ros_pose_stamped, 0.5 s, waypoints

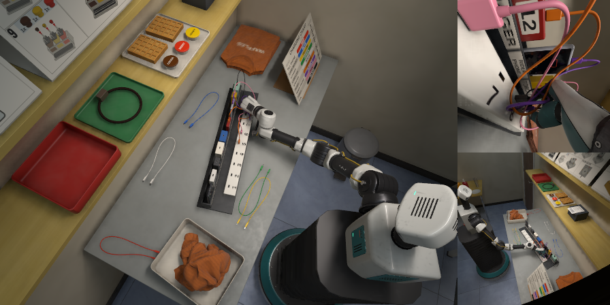R 483 -737 66, -3 -76 -65, 94 -23 23, 0, tips 13 41 123, 28 53 126, 7 45 63, -11 43 56, -22 42 51. Base. Camera 495 220 1352, 4 -45 -89, -99 -12 2
pose: {position: {x: 0.4826, y: -0.7368, z: 0.0660}, orientation: {x: 0.744, y: 0.523, z: -0.252, w: 0.332}}
gripper: {position: 0.0000}
thumb: {thumb_x: 0.0133, thumb_y: 0.0405, thumb_z: 0.1233}
index: {index_x: 0.0277, index_y: 0.0533, index_z: 0.1257}
middle: {middle_x: 0.0066, middle_y: 0.0451, middle_z: 0.0630}
ring: {ring_x: -0.0106, ring_y: 0.0431, ring_z: 0.0562}
little: {little_x: -0.0220, little_y: 0.0421, little_z: 0.0508}
base: {forward: 0.0000, left: 0.0000, turn_left: 0.000}

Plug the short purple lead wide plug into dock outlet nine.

pose: {position: {x: 0.4797, y: -0.7383, z: 0.0558}, orientation: {x: 0.767, y: 0.516, z: -0.216, w: 0.315}}
thumb: {thumb_x: 0.0164, thumb_y: 0.0531, thumb_z: 0.1188}
index: {index_x: 0.0190, index_y: 0.0393, index_z: 0.1193}
middle: {middle_x: 0.0065, middle_y: 0.0451, middle_z: 0.0630}
ring: {ring_x: -0.0099, ring_y: 0.0425, ring_z: 0.0559}
little: {little_x: -0.0216, little_y: 0.0421, little_z: 0.0507}
